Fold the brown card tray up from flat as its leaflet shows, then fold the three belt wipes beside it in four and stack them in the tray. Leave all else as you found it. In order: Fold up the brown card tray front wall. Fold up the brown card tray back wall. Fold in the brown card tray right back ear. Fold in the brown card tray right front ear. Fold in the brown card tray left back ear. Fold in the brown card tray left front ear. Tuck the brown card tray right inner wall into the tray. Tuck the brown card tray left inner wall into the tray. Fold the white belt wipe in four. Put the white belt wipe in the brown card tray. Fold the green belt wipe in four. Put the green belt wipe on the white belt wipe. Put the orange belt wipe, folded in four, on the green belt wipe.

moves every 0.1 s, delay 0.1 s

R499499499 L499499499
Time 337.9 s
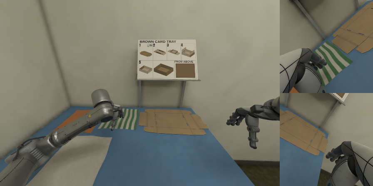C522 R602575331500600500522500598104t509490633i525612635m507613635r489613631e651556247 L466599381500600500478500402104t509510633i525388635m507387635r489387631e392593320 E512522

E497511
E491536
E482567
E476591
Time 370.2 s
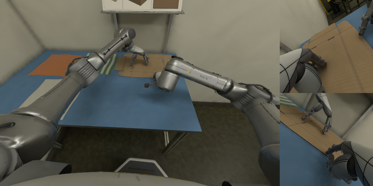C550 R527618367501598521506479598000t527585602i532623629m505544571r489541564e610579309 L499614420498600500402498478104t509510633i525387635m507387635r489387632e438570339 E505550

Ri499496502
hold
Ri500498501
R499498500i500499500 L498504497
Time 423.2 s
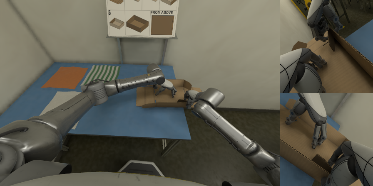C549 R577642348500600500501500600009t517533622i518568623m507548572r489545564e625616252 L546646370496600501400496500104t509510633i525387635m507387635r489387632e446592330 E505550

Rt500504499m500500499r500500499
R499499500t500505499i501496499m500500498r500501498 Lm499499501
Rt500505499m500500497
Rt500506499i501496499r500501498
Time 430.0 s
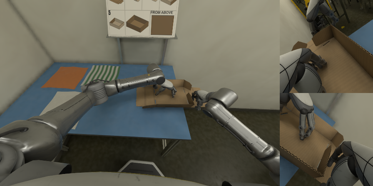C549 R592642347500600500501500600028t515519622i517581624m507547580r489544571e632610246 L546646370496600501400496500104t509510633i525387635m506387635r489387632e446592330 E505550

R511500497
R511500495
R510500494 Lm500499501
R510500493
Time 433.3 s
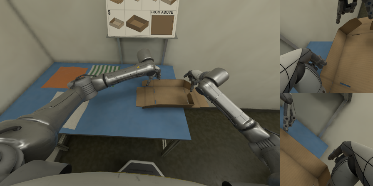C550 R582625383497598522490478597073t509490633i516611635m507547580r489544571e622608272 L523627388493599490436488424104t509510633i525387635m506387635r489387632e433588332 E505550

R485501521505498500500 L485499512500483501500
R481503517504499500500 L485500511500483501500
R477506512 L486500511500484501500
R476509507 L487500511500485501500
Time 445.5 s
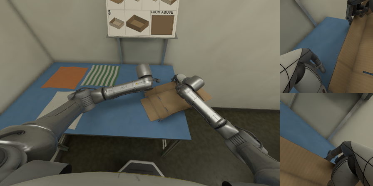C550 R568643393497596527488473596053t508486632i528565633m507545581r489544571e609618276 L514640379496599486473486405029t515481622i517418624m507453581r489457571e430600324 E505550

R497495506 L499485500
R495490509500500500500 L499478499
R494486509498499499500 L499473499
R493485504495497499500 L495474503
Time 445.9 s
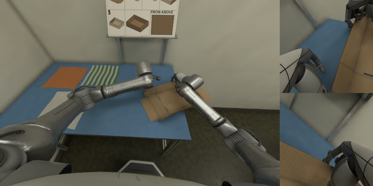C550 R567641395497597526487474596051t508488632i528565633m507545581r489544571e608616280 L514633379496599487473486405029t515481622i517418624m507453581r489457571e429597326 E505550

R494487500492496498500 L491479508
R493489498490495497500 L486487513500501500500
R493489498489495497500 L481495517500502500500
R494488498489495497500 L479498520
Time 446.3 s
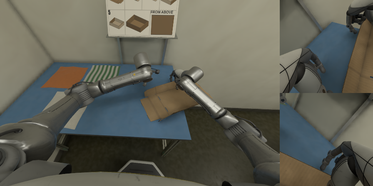C550 R564636396499599514481486597051t508488632i528565633m507545581r489544571e610608288 L510626384496599487472486405029t515481622i517418624m507453581r489457571e426593328 E505550

R494488498489495497500 L479498519500502500500
R493488498489495497500 L479498519
R493489498489495498500 L480498519500502499500e489490503
R494489498490495498500 L479498520
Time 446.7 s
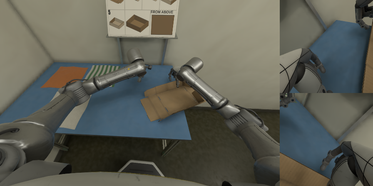C550 R562632394503600498473503596051t508488632i528565633m507545581r489544571e609600296 L501626392495599486469485406029t515481622i517418624m507453581r489457571e421590328 E505550

R493489497490495497500 L479498520501502500500
R493489497489495497500 L479498519501502500500
R494489498490496497500 L480498518
R495491498492497498500 L484498515500501500500
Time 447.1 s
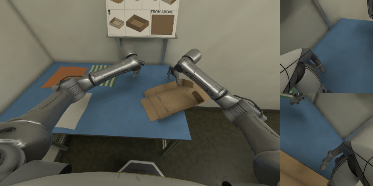C550 R560628393507598482467519592051t508488632i528565633m507545581r489544571e606593304 L493625402495599487467486407029t515481622i517418624m507453581r489457571e418586329 E505550

R497494498494497499500 L489498510
R499496498 L494498504
hold
hold
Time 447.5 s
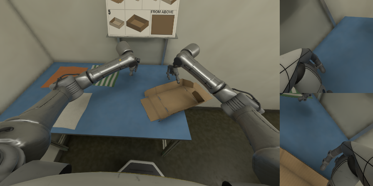C550 R559626392509597476464526590051t508488632i528565633m507545581r489544571e605590306 L489625405495599486466485407029t515481622i517418624m507453581r489457571e417585329 E505550

hold
L500499499
Ri501507502m500500504r500500501
R499499499i501521506m499504522r500498514
Rt500502500i499534504m498528544r499507540
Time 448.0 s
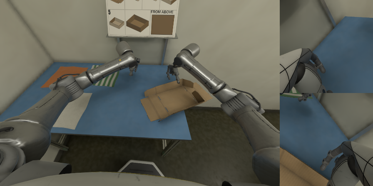C550 R559626392509597476464526590053t508488632i529569634m507545584r489544572e605590306 L489625405495599487466486407029t515481622i517418624m507453581r489457571e417585329 E505550

Ri498537499m499553546r497547556
Rt500501501i496525497m501560528r499567542
Ri497513497r501555516
Rm501518500
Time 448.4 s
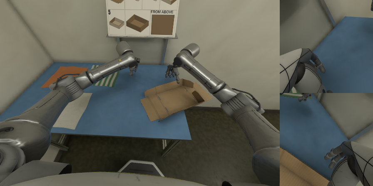C550 R559626392509597476464526590101t509489633i526611635m506603636r487597633e605590306 L489625405495599487466486407029t515481622i517418624m507453581r489457571e417585329 E505550

Rr501510499
R500499499t501504501i500501500m500499500r500500499
R502500500t501507501i500497500m500495500r500496499
R504502501r500496500
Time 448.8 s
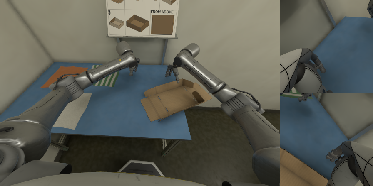C550 R559626392509597476464526590102t509492634i525611635m506611636r489610631e605590306 L489625405495599487466486407029t515481622i517418624m507453581r489457571e417585329 E505550

R506503502t501504500i500496500m500496500r500495500
R508504503t501504500i500496500m500495500r500494500
R509505503t501504500i500496500
R509505503t501504500i500496500m500495500r500495500
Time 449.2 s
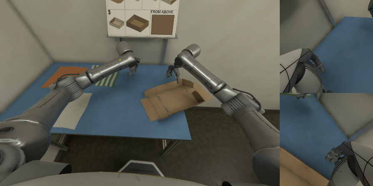C550 R562628394509597476464526590089t510499634i525604636m506604635r489602631e605590306 L489625405495599487466486407029t515481622i517418624m507453581r489457571e417585329 E505550

R508504503t501504500i500496500m500495500r500495500
R508504503t501504500i500496500m500495500r500495500
R508505503t501504500i500496500m500495500r500495500
R508506502t501504500i500496500m500495500r500495500
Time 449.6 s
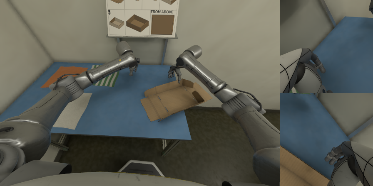C550 R566630396509597476464526590078t511504634i525599636m506598635r489596631e606590306 L489625405495599487466486407029t515481622i517418624m507453581r489457571e417585329 E505550

R506508501t501504500i500496500m500495500r500495500
R505509500t501504500i500496500m500495500r500495500
R504509499t501504500i500496500m500495500r500495500
R503509498t501504500i500496500m500495500r500495500
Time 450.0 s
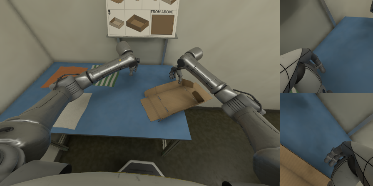C550 R568634396509597476464526590067t512509634i525594636m506592636r489590631e606591305 L489625405495599487466486407029t515481622i517418624m507453581r489457571e417585329 E505550

R502510497t501504500i500496500m500495500r500495500
R501509496t501505500i500496500m500495500r500495500
R500507496t501504500i500496500m500495500r500495500
R500505497t501504500i500495500m500495500r500495500
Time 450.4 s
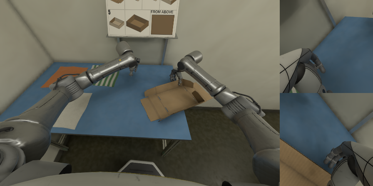C550 R569638396509597476464526590056t513515634i525589636m506585636r489583631e606593303 L489625405495599487466486407029t515481622i517418624m507453581r489457571e417585329 E505550

Rt501504500i500495500m500495500r500495500
Rt501504500i500495500m500495500r500495500
Rt501504500i500495500m500495500r500495500
Rt501504501i500495500m500495500r500495500
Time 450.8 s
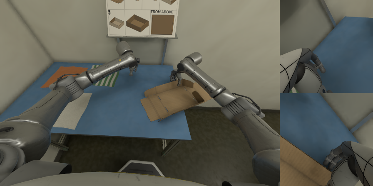C550 R570640395509597476464526590045t513519634i525583636m506579636r489577631e606594303 L489625405495599487466486407029t515481622i517418624m507453581r489457571e417585329 E505550

Rt501504501i500494500m500495500r500495500
Rt501504500i500494500m500495500r500495500
Rt501506500i500494500m500495500r500495500
Rt501506500i500494500m500495500r500495500
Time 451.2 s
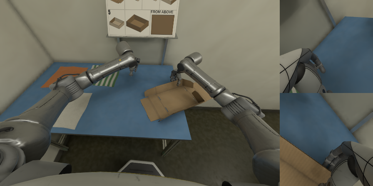C550 R570640395509597476464526590033t514524634i525575636m506572636r489570631e606594303 L489625405495599487466486407029t515481622i517418624m507453581r489457571e417585329 E505550

Rt501505500i500494500m500494500r500495500
Rt501505500i500494500m500494500r500495500
Rt501505500i500494500m500494500r500495500
Rt501505500i500494500m500494500r500495500
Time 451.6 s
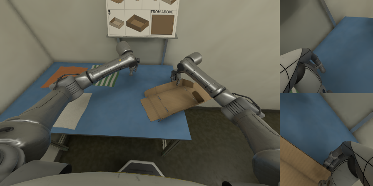C550 R570640395509597476464526590019t515531634i525568636m506565636r489564631e606594303 L489625405495599487466486407029t515481622i517418624m507453581r489457571e417585329 E505550

Rt501505500i500494500m500494500r500495500
Rt501505500i500494500m500494500r500495500
Rt501505500i500493500m500494500r500495500
Rt501505500i500494499
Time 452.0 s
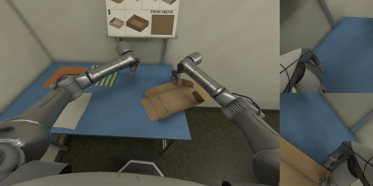C550 R570640395509597476464526590005t516537634i525560636m506558636r489558631e606594303 L489625405495599487466486407029t515481622i517418624m507453581r489457571e417585329 E505550

Rt501505500
Rt501507498i499495498m500497498
Rt502520492i498489496m500493496r500497498
Rt504531485i496483492m500490494r500495498
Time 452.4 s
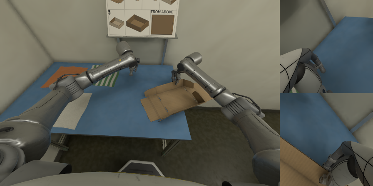C550 R570640395509597476464526590000t517540634i525555635m506555636r489556631e606594303 L489625405495599487466486407029t515481622i517418624m507453581r489457571e417585329 E505550

Rt504534483i496482491m499489494r500495498
Rt504534483i494481491m499488494r500495498
Rt504534483m499489494
Rt504533484r500495498
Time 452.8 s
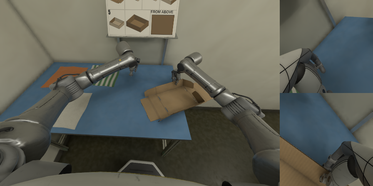C550 R570640395509597476464526590000t517541634i524555635m508555635r489555631e606594303 L489625405495599487466486407029t515481622i517418624m507453581r489457571e417585329 E505550

Rt504533484
R497498499501502500500t504533484
R494498499502504500500t504533484
R490498499504506500500t504533484r500494497
R488498500505508500500t504533484
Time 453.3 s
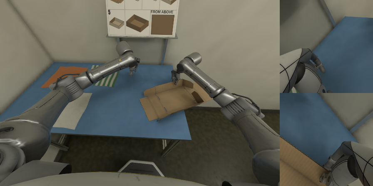C550 R568639395508597477467524591000t517541634i524555635m507555635r489555631e605595302 L489625405495599487466486407029t515481622i517418624m507453581r489457571e417585329 E505550

R488498500505508500500t504533484
R488499499505508501500t504533484r500495498
R487499499505508501500t504533484e495506498
R487498499505508500500t504534483i497482491
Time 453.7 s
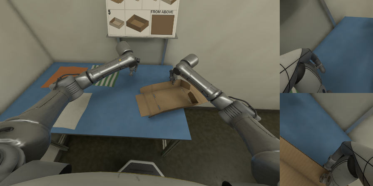C550 R563639396505599484478517596000t517541634i523554635m507555635r488556632e604599301 L489625405495599487466486407029t515481622i517418624m507453581r489457571e417585329 E505550

R487498500505508500500t504534483r501493497
R488499500505508501500t503533484
R488498499505508500500t503533484
R488498499506508500500t503534484r500494497
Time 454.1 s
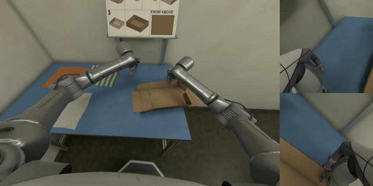C550 R557639397502600490490510599000t517541634i524554635m507555635r489555631e601603300 L489625405495599486466486407029t515481622i517418624m507453581r489457571e417585329 E505550

R487498499506508500500t503534483
R487499499505508501500t503534484
R488499499505508501500t503533484
R488499500505507500500t503533484
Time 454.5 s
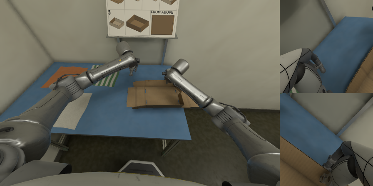C550 R552639397500600498502502600000t517541634i524554635m507555635r489555631e597607298 L489625406495599487466486407029t515481622i517418624m507453581r489457571e417585329 E505550

R490498500504506500500t503534484i496483492
R493498499503504500500t503534484
R496500499502502500500t503534484
R499502499t503534484
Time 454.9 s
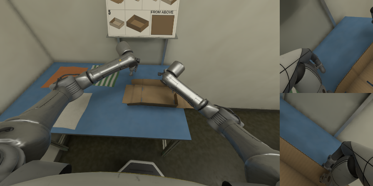C550 R549638397500600503509497600000t517541634i526554635m507555635r489555631e594609298 L489625406495599487466486407029t515481622i517418624m507453581r489457571e417585329 E505550

R500502499t503534483
R501502499t504534483
Rt504534483
R500502499500501500500t504534484
Rt504533484
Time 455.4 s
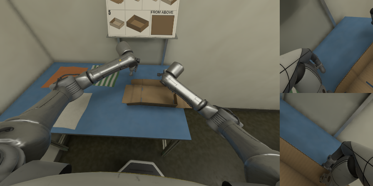C550 R548639398500600504509496600000t517541634i526554635m507555635r489555631e594609298 L489625406495599487466486407029t515481622i517418624m507453581r489457571e417585330 E505550

Rt504534484
Rt504534484 L500500499500501500500
R501503498t504534484 L500505498500503500500
Rt504534484 L500511496500506500500
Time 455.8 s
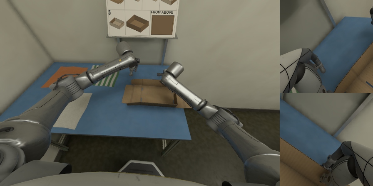C550 R548639398500600504509496599000t517541634i526554635m507555635r489556631e594609298 L489625406495599487465486408029t515481622i517418624m507453581r489457571e417586329 E505550

R500504499t504534484 L500518494500508500500
Rt504534484 L500522494501510500500
Rt504534483 L499525495500508499500
Rt504534483 L499524496500505499500
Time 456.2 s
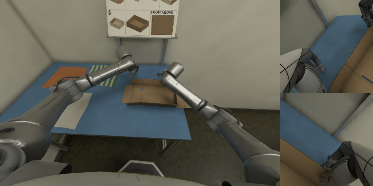C550 R548639398500600504509496599000t517541634i526554635m507555635r489556631e594609298 L489634404493599488453486413029t515481622i517418624m507453581r489457571e416590327 E505550

Rt504534483 L500519497500503500500
R501504498t504534483 L500513498
Rt504534483 L499505496
Rt504533483r500493497 L497500492
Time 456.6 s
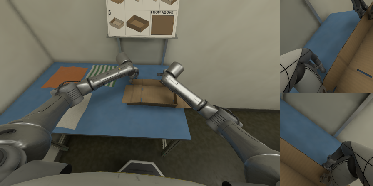C550 R548639398500600504509496599000t517541634i526554635m507555635r489556631e594609298 L489641403493599487450485415029t515481622i517418624m507453581r489457571e416593326 E505550

Rt504533483 L495497488
Rt504533484 L494497484
Rt504533484 L496497483
Rt504533484i494482491 L498498482
